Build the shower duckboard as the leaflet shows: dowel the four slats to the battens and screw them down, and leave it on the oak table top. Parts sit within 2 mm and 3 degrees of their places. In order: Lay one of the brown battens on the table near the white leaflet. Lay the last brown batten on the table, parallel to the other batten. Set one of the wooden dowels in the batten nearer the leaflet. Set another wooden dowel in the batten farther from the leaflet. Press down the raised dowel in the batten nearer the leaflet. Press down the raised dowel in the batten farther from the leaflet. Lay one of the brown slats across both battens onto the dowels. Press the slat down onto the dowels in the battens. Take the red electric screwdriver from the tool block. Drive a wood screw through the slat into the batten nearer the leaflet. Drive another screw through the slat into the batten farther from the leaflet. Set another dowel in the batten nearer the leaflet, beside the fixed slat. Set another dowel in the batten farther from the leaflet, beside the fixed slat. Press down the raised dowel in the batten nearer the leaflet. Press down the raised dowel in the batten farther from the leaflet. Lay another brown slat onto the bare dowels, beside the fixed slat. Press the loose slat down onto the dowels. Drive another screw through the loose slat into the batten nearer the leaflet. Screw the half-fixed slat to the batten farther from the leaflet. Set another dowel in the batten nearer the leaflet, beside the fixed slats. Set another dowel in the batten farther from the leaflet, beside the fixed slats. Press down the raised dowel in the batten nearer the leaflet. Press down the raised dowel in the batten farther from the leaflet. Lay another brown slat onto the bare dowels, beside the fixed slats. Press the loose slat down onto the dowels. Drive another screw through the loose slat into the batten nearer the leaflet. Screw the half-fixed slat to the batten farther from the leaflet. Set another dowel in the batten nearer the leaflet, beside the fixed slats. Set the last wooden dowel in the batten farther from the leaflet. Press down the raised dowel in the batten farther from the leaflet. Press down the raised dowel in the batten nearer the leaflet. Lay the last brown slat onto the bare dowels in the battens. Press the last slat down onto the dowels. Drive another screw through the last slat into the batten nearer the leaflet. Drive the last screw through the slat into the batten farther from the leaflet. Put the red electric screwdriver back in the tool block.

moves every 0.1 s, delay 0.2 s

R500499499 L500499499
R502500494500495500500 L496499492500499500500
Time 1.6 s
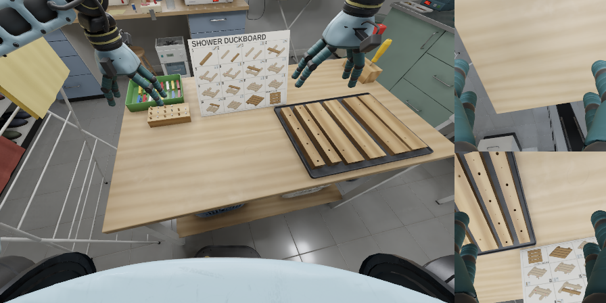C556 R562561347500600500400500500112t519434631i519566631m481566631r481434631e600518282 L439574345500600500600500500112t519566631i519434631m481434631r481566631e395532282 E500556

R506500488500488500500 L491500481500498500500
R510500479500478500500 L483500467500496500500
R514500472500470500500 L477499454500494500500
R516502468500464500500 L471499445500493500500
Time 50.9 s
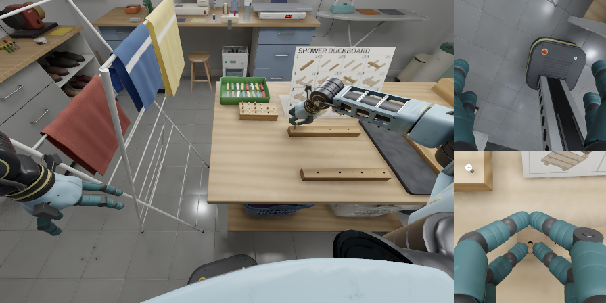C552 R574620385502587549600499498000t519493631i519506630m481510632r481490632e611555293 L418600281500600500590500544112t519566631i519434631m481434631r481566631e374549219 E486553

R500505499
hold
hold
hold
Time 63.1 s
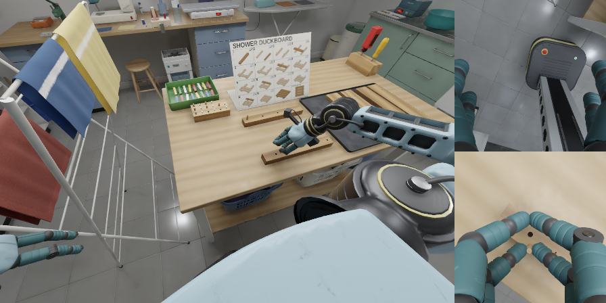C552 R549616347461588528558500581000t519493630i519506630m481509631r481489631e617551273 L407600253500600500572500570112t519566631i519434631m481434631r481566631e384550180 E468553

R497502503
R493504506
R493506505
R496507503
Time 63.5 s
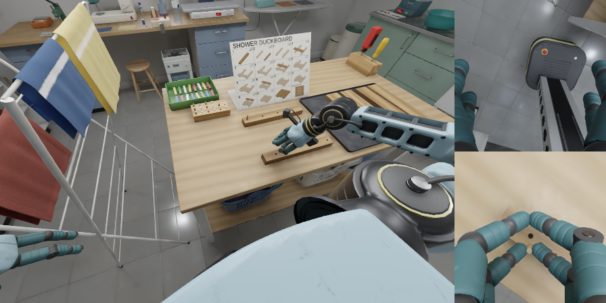C552 R548617348461588528558500581000t519493630i519506630m481509631r481489631e617551274 L407600253500600500572500570112t519566631i519434631m481434631r481566631e384550180 E468553

hold
hold
hold
hold
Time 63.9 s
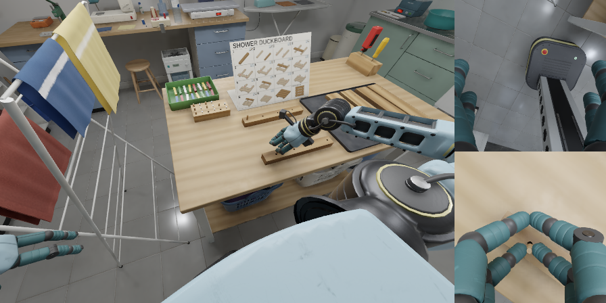C552 R547619349461588528558500581000t519493630i519506630m481509631r481489631e616551278 L407600253500600500572500570112t519566631i519434631m481434631r481566631e384550180 E468553

hold
R500502500
R500504500
R500505500
R500505499
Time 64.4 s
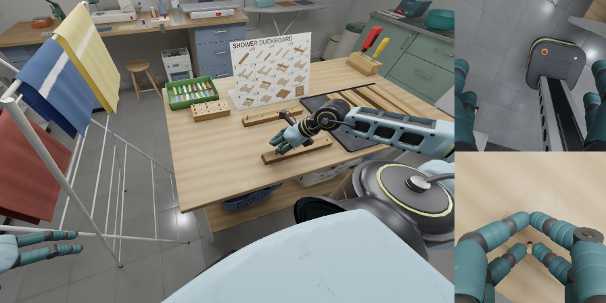C552 R547620349461588528558500581000t519493630i519506630m481509631r481489631e616551278 L407600253500600500572500570112t519566631i519434631m481434631r481566631e384550180 E468553

R500505499
R500505499
hold
hold
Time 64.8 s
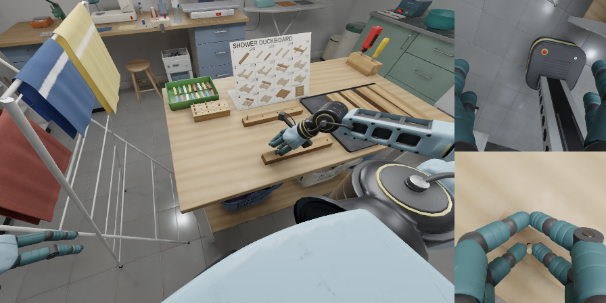C552 R547622349461588528558500581000t519493630i519506630m481509631r481489631e616551279 L407600253500600500572500570112t519566631i519434631m481434631r481566631e384550180 E468553

hold
R501499499
R501497499
R500495499
R500492499
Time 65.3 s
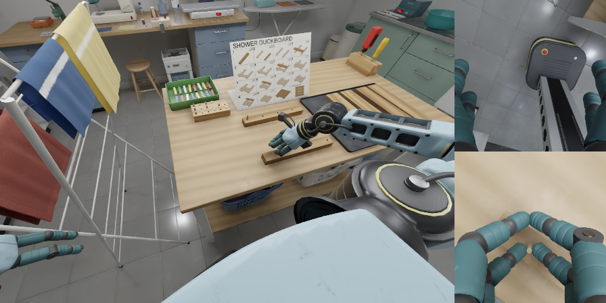C552 R547622349461588528558500581000t519493630i519506630m481509631r481489631e616551279 L407600253500600500572500570112t519566631i519434631m481434631r481566631e384550180 E468553

R500490499i500498499
R500490499t500501500m500497499r500503499
Ri500499500m500499500
hold
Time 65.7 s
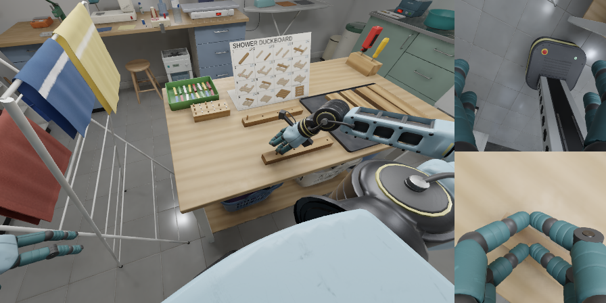C552 R546619349461588528558500581000t519493630i519506630m481506630r481492630e616550278 L407600253500600500572500570112t519566631i519434631m481434631r481566631e384550180 E468553

Rt500501500m500499500
R501499499m500499500r500501500
hold
R499497499i500499500m500501500r500501500
R493490498t500491502i500509502m500510502r500491502e500504502
R484482496500499500500t500473502i500526502m500527502r500474502
